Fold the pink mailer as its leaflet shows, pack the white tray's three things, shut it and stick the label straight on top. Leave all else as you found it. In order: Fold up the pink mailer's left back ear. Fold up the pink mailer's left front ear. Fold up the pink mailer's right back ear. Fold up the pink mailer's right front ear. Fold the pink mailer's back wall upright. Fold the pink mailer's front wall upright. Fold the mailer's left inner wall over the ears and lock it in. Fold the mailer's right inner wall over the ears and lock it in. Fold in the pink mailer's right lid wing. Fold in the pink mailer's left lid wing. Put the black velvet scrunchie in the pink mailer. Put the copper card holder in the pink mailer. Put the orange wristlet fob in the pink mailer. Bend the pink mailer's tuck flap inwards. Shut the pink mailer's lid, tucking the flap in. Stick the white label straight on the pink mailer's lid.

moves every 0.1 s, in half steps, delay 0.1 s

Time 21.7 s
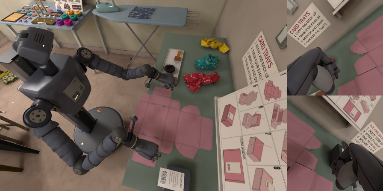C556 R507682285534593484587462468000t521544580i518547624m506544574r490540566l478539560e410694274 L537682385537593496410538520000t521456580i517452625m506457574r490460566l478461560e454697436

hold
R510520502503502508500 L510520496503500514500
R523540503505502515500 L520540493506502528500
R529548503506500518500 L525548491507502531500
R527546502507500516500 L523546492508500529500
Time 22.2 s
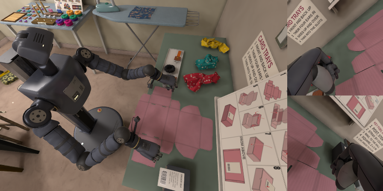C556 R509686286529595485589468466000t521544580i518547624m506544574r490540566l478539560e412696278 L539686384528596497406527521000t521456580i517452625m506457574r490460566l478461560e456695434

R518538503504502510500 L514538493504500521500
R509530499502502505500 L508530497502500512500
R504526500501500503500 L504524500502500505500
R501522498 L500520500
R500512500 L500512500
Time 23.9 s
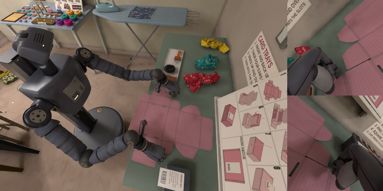C556 R513698286520597488591477465000t521544580i517548625m506544574r490540566l478539560e413697281 L542698383511599501403511522000t521456580i517452625m506457574r490460566l478461560e458693430

R484506533501496507500 L466506521499496502500
R478506538504492512500 L453506535499494502500
R473506541507492516500i500497499 L443506544500492500500
R470506537506492518500 L439506542502492501500
R469506528504494512500i500496499 L448506531501494503500
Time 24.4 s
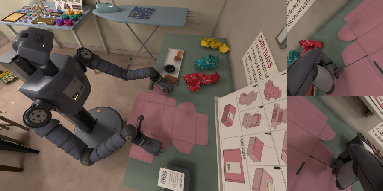C556 R507698295513599492594485468000t521544580i517550625m506544574r490540566l478539560e414698283 L531698391512599501402512517000t521456580i517451625m506457574r490460566l478461560e453699436

R472508516501496507500i501495498 L463506517i500502499
R480508507 L477506508
hold
Ri500498499 Li500501500
Li500499500
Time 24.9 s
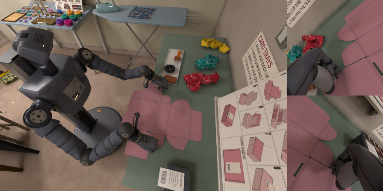C556 R502698298510599493595489471000t521544580i518545624m506544574r490540566l478539560e413699284 L524698394512599501402511516000t521456580i517451625m506457574r490460566l478461560e448702441

R498502499 L502502501i500501500
R487480495502496501500i499502500 L515482500496502505500i500502499
R474458496506492500500 L526462500489502511500
R466464525509482499500i499503501 L522466498482498517500i500499500
R462486560511472500500 L514486497476494521500i500499501
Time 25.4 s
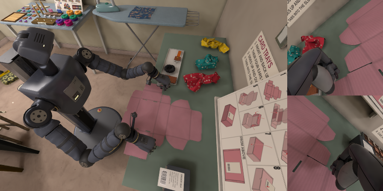C556 R498693298510599497596490475000t521544580i518545623m506544574r490540566l478539560e412698282 L528694394506600496401506516000t521456580i518454624m506457574r490460566l478461560e452699439

R462498577513470499500i500502501 L513498499474490522500i500500501
R463498580515468500500 L513502499474490522500
R461500579515468500500 L512500498474492522500i500499500
R462500577513468499500i500501500 L512500498473492524500i500499500
R464500578513468501500 L512502498473492524500
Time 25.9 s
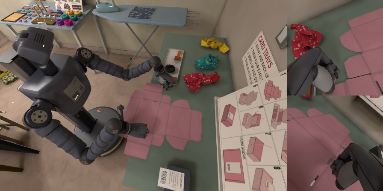C556 R487692320509599512599490503000t521544580i518547624m506544574r490540566l478539560e409703286 L530693392486595471401488508000t521456580i518454624m506457574r490460566l478461560e456695433

R464500578513468501500 L512502498474490522500
R463500580513468499500e492512514 L512502498474490522500
R464500578515470500500e492502494 L512502498474492522500
R464506572515470500500e489506495 L510502497475492520500
R470516563511474500500 L508504497477492519500
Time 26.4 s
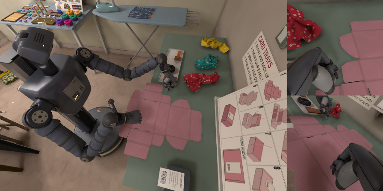C556 R477692342504596526594488531000t521544580i518545624m506544574r490540566l478539560e407706289 L533693391471579446405469506000t521456580i518455624m506457574r490460566l478461560e458692430

R482532538506484500500 L505502498487496512500
R497542512 L503500499e501496507
R503538499 L499502491e497502512
R503528499i499502501 L494504482500498500500e495506507
R503516499 L492508471498498499500e493510495
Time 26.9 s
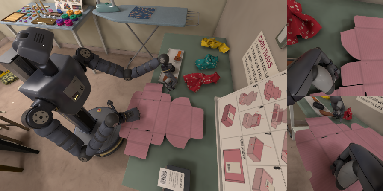C556 R474700349501595530591486540000t521544580i518545624m506544574r490540566l478539560e402710291 L533693389467572439407463506000t521456580i518455624m506457574r490460566l478461560e459691430

R501504498 L491510464498500499500e492512494
R503484497i499503501 L493512475497500501500e492510503
R508468497 L497512492496498500500e493508512
R525466497500504500500 L500510500
R543474496500508500500i500501500 L499508502
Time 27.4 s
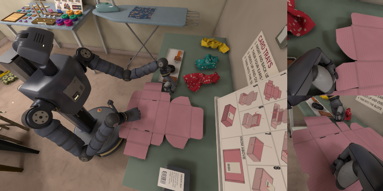C556 R476697348501595530591486539000t521544580i517548625m506544574r490540566l478539560e403709291 L532696383468570437407463506000t521456580i518454624m506457574r490460566l478461560e457694430

R564486492500512500500e539468488
R578496489500516500500e539466488 Li499497501
R570506488500514500500i500502501e528478501
R552516493501510498500i500502501e515486500 Li499497501
R528522496501506498500e500496494 Li499497501
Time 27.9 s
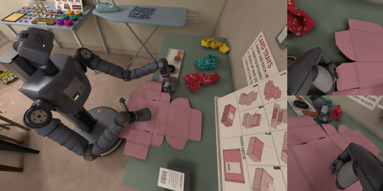C556 R493696346504595530595487529000t521544580i518546624m506544574r490540566l478539560e413702290 L532697383468570437407463506000t521456580i517453624m506457574r490460566l478461560e457694431

R507526499i499502501
R500520500
Ri499504501 Li500501500
hold
Ri499504501 Li500502499
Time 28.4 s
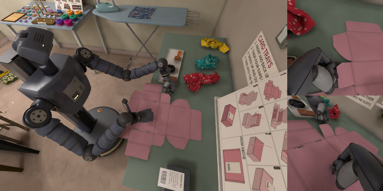C556 R495698346506595530595485527000t521544580i518545623m506544574r490540566l478539560e413701290 L532697383468570436407463506000t521456580i517450625m506457574r490460566l478461560e457694431

Ri499506502
Ri498507502 Li500502499
Ri499505502 Li500503499
Ri499505502 L503502499
Ri499506502
Ri499507502 L503500499
hold
Ri498508502
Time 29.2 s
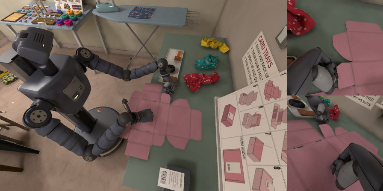C556 R495698346506595530595485527000t521544580i518545624m506544574r490540566l478539560e413701290 L532697383468570436407463506000t521456580i517452624m506457574r490460566l478461560e457694431

Ri498507502 L501498498498500499500
Ri498508502 L492484493496500488500
L483468484496500477500
L477464467502504475500
Ri498509503 L477468450507508477500
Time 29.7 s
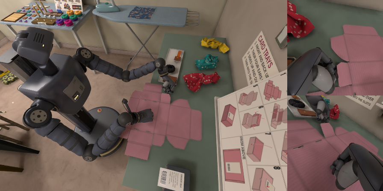C556 R495698346506595530595485527000t521544580i518545624m506544574r490540566l478539560e413701290 L530693382474572435404472507000t521456580i517452624m506457574r490460566l478461560e454697431

L480480438512510481500e503496497
L482496434514510482500e506494502
Ri498510503 L486514440513510484500
L487528447509510489500
Ri498511503 L490538457508510490500i500501499e491510501
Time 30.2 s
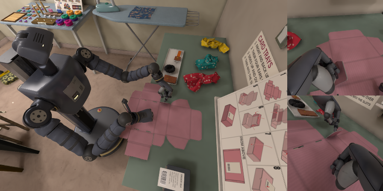C556 R495698346506595530595485527000t521544580i517546624m506544574r490540566l478539560e413701290 L525690366484582445401489513000t521456580i517453624m506457574r490460566l478461560e454697429

L493542469507508492500e495506517
L499530487504504495500e496504516
L503508499498500499500i500499501
L509478519491498505500i500501500
L516456541485498509500
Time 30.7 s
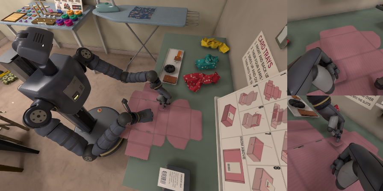C556 R495698346506595530595485527000t521544580i517548624m506544574r490540566l478539560e413701289 L523697360486585450402495518000t521456580i518454623m506457574r490460566l478461560e453699430

L521460558482498512500i501504498
L518478568478500511500i500501500
L490496572476502505500i500499501
Ri498508502 L457510569476502496500i499498501
L429514564476504490500i499497501
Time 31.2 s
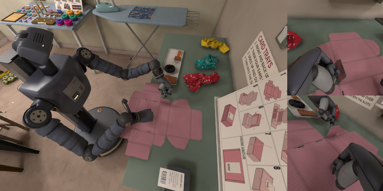C556 R495698346507595531595485527000t521544580i517548625m506544574r490540566l478539560e413701289 L524688375480574436402490519000t521456580i518456623m506457574r490460566l478461560e452699438

Ri498508502 L413514559477504486500
L409514558476504484500
L408514555477504482500
Ri499506502 L408516555479504483500e378546523
L408516555478504485500e374538513
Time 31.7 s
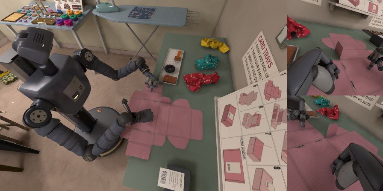C556 R495698346507595530595485527000t521544580i517549625m506544574r490540566l478539560e413701289 L501691391488560421403509522000t521456580i517454624m506457574r490460566l478461560e424716452

L410518556476504484500e370528505
L414526551478504485500e373520493
Ri499502501 L441556528485504489500e397512477
L472580499e424504484
Ri499505501 L489554469e460496503
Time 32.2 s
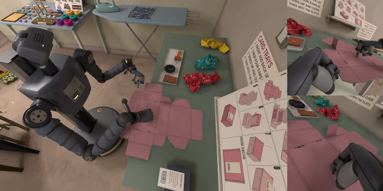C556 R495698346507595530595485527000t521544580i517550625m506544574r490540566l478539560e413701289 L478698404493546412406527521000t521456580i517454624m506457574r490460566l478461560e390723451

Ri499504501 L494506452501502503500e493498506
L498462458507500503500e527500509
Ri499506502 L503438471513500505500i500498501e553496519
Ri499505501 L505434461519504506500e582490523
Ri499504501 L505444446526506504500e601486518
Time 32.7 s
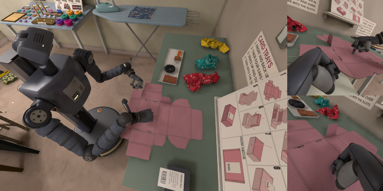C556 R495698346507595530595485527000t521544580i517549625m506544574r490540566l478539560e413701289 L476697395492550414406524523000t521456580i518454624m506457574r490460566l478461560e391722453

L501464434532506502500i499497501e602484505
L500482426532504500500e591484488
Ri499503501 L497506429527500498500e558494474
L495528438519498495500
Ri499502501 L496542453515498495500
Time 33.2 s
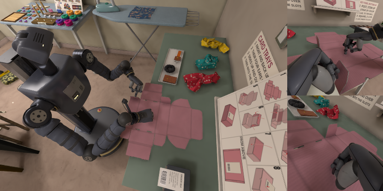C556 R496698346507595530595485527000t521544580i517549625m506544574r490540566l478539560e413701289 L476690378488571431407516532000t521456580i517452625m506457574r490460566l478461560e414719453

L497544466510498496500
L499530480505500498500
L502508496
Ri499502501 L505484515497502503500
L508462533490502504500
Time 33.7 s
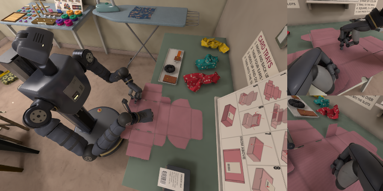C556 R495698346507595530595485527000t521544580i517549625m506544574r490540566l478539560e413701289 L475697371491577436407516532000t521456580i517452625m506457574r490460566l478461560e413720449

L509456551482502506500
Ri500501500 L508466559482502506500
L509480558488504504500i500501500
L509486547496508500500
Ri500499500 L509480525510512497500
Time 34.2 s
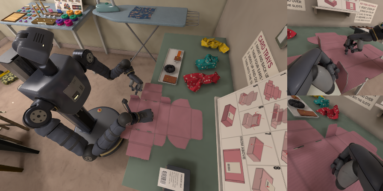C556 R496698346507595530595485527000t521544580i517549625m506544574r490540566l478539560e413701289 L476688384487568428407516533000t521456580i517451625m506457574r490460566l478461560e413718457

Ri499500500 L508474506523516496500e575464518
Ri500498500 L508472497529518497500e590454513
Ri500501500 L509472495532518496500e588448512
R498518499 L506472496532516496500
Ri499500500 L506472496530516495500
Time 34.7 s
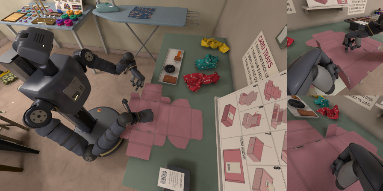C556 R496698346507595530595485527000t521544580i517548625m506544574r490540566l478539560e414701290 L478682387480581445413511549000t521456580i517452625m506457574r490460566l478461560e431707462

Ri500499500 L506472496530518495500e572434508
L506474496528516496500e563428515
Ri500501500 L505484498516510498500e537454511
Ri500501500
L503502499500500500500
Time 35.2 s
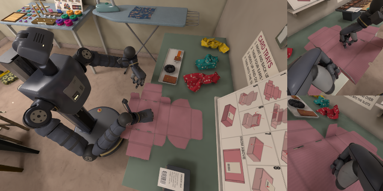C556 R496698346507595530595485527000t521544580i517548624m506544574r490540566l478539560e414701290 L479675388477593470421500562000t521456580i517452625m506457574r490460566l478461560e448691464

Ri499501500
hold
Lt500500508i499492502
Lt498507527i498473504
Lt496530542i498460503
Lt495549534i499455497l501500500
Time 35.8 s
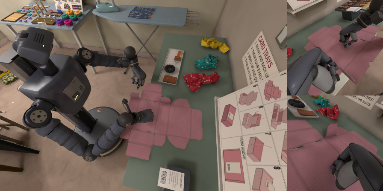C556 R496698346507595530595485527000t521544580i517546624m506544574r490540566l478539560e414701290 L479675387477593470421500562000t520458599i515434628m506457574r490460566l478461560e448691464

Lt496548515i500469495
Lt498528500i500482495
Lt499512497i500491497
hold
hold
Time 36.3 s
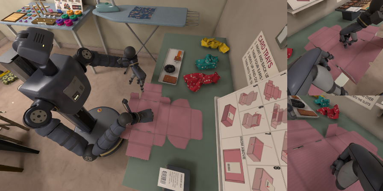C556 R496698346507595530595485527000t521544580i518546624m506544574r490540566l478539560e414701290 L479675387477593470421500562068t515511623i515399625m506457574r490460566l478461560e448691464

hold
hold
Ri499503501
hold
hold
Ri499505502
hold
Ri499505502
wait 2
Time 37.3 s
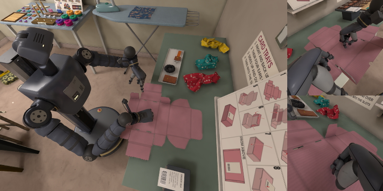C556 R496698346507595530595485527000t521544580i517547624m506544574r490540566l478539560e414701289 L479675387477593470421500562069t515512623i515399625m506457574r490460566l478461560e448691464

Ri499505502
hold
Ri499506502
Ri499504501
Ri499503501
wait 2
Ri499505502
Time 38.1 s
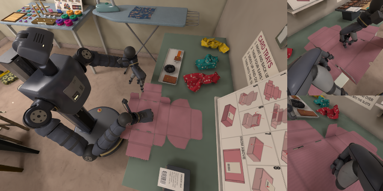C556 R496698346507595530595485527000t521544580i517547624m506544574r490540566l478539560e414701289 L479675387477593470421500562069t515512623i515399625m506457574r490460566l478461560e448691464

Ri499506502
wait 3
R502486479502506505500 L488498467512504503500t500498501i500498499e531470489
R505458457504510506500 L475498440522510505500t500496502i500499500e556444475
R510458444510518506500i499500500 L477500445517508505500i500499500e545450475
R511482442516528509500i501496499 L484502465512504503500t500496501i500499500e527472483
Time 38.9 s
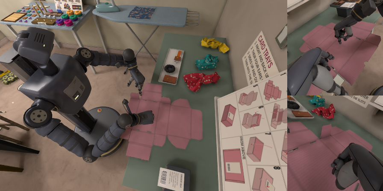C556 R497692340506594532597487521000t521544580i516552626m506544574r490540566l478539560e415699288 L475675380474595481424492565066t515510624i515400625m506457574r490460566l478461560e454685462

R512494444517532511500 L488504478508504501500t500492502i500506502m500500499r500500499l501500499e518480488
R515498443517530511500 L489506478506504502500t500496500i500502500m500499500r499500500e515484489
R514500441515530511500 L490506477506504502500t500493501i500506501m500500499e513484488
R514500441515532511500i500499500 L490506477508502501500t500481501i500517502m500500497r500500498l500500498e514484486
R513498443517532511500 L489506478508502501500t500498500i500502500m500501500r501500500l500499500e515482485
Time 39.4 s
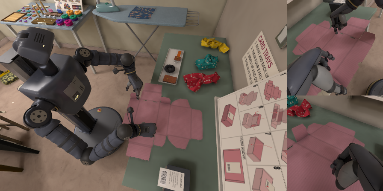C556 R500691324507589545599497491000t521544580i517548625m506544574r490540566l478539560e413699285 L472677373471595489426486566055t515501625i515405626m506456574r490460566l479461559e460679457

R512498444517532511500 L491506479506504502500t501489500i501511500m500500499r500499498l500499499e514482486
R514498445516532509500 L491504479506504502500t500508498i500491498m500500502r500500501l500500501e513484484
R515498443516530509500 L489504478508504501500t500498500i500501500m500500501e515484480
R513500443517530511500 L488506478508502501500t500485498i500514499m500500498r500500498l500500498e514482482
R512498444517532511500 L489508478506502502500t500502499i500500499m500500501r500500501l500500501e511484483
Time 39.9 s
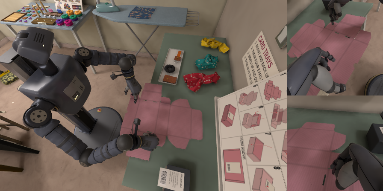C556 R504690309514581556592510462000t521544580i517548624m506544574r490540566l478539560e412699283 L469678368470595497429480567045t515494625i515411627m506457574r490460565l478461559e464674452

R513500447515532511500 L493516480506504502500t500504499m500500501e508494486
R514504450518530509500 L492528484506504502500t500511500e502508486
R516512457519526508500 L494548489
R516518467517520507500 L498564495
R512516481511514505500 L500566500
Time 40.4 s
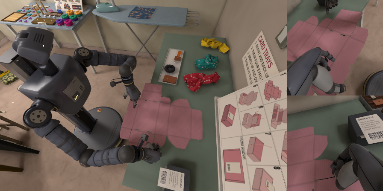C556 R509691295523573565577527442000t521544580i517548624m506544574r490540566l478539560e413697282 L467687363468595501431475568048t515496625i515410626m506457574r490460566l478461560e465674449

R508510490507510503500 L504556502
R506506502504502502500 L504540500
R505506513502496501500 L503528499
R508506529500492500500 L503516499
R510508539501488503500 L502504501
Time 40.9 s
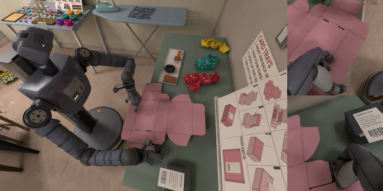C556 R511694296524570568574532441000t521544580i517548624m506544574r490540566l478539560e414698284 L468699363468595501431476568048t515497625i515410626m506457574r490460566l478461560e461681452

R508512527501484503500 L502480501
R503514508501484503500 L506464496500498500500
R501510498501488503500 L521468474494492500500
R502506496502492501500 L536482454486486498500
R501504498502496501500i500499500 L548496442478480495500
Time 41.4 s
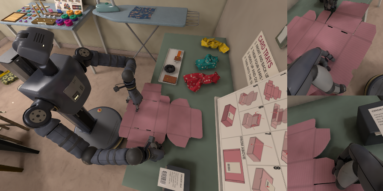C556 R512697300513569571580534451000t521544580i517548625m506544574r490540566l478539560e416696285 L472693359468595497428478566049t515497625i515410626m506457574r490460566l478461560e463679450

R500500500 L553504433474478496500
L555506430474478496500
L554508431474476494500
L547514437476478495500
L538520449480482496500
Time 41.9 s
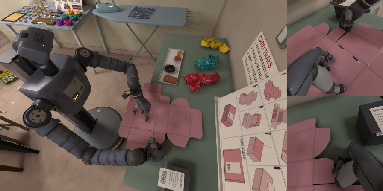C556 R512697300513569571581535452000t521544580i517547624m506544574r490540566l478539560e416696285 L487694340476592469415495553049t515497625i515409626m506457574r490460566l478461560e462684440

Ri499501500 L523528470488490497500
L506532490
L500520500
Ri499502501 Lt498499500
Li499499500
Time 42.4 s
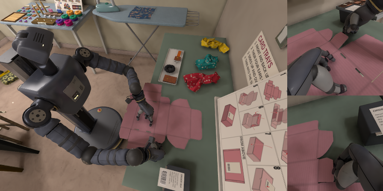C556 R512697300513569571581535452000t521544580i517547624m506544574r490540566l478539560e416696285 L491698335479590461412500548049t517497625i516410626m506457574r490460566l478461560e460688436

hold
Lt496499499i498499499
hold
R503502499
Ri500499500 Lt495498500
hold
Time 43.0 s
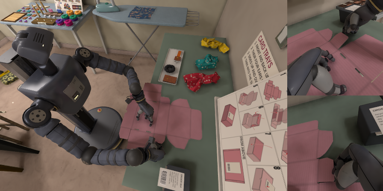C556 R512697300513569571581535452000t521544580i517549625m506544574r490540566l478539560e416696285 L491698334479590461412500548050t517498624i515409625m506457574r490460566l478461560e460688436

hold
Lt495498501
R502498501499496497500 Li499500501
R503486503496484494500 Lt494497501
R502474512492474488500
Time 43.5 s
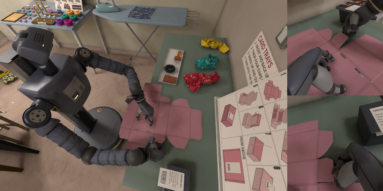C556 R512697300512569571582534453000t521544580i517548625m506544574r490540566l478539560e416696285 L491698334479590461412500548049t516498624i515409625m506457574r490460566l478461560e460688436

R504466532486474486500 Lt495499500i499499500
R507466552482480486500 Lt498493500i500506500m500500499r500500499l501500499
R509476567479486487500 Lt499483500i501516500m500500497r500500497l501500497
R510492571477488488500e511498515 Lt500472498i502527498
R511512567480490490500e506498502 Lt500474498i502524498m500500497r500500497l501500497
